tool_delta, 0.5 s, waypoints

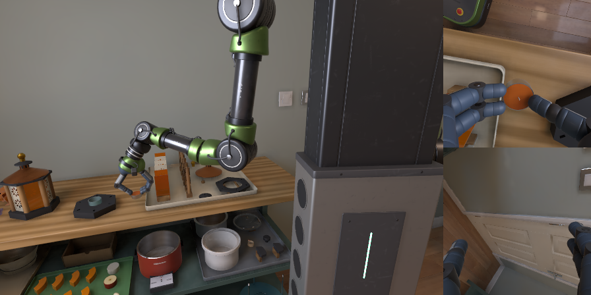R 551 241 1069, 8 54 84, 6 -84 53, 126, tips 0 -75 146, 12 74 147, -12 74 147. L -332 414 819, 1 100 0, -94 1 -33, 25, tips 0 21 130, 12 -21 131, -12 -20 131. Base. Camera 487, -1 29 96, 100 3 0

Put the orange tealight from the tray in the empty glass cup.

R499500500i500500500m500500500 L446649501499500500485t500496498i500504499m500503500 B500499500
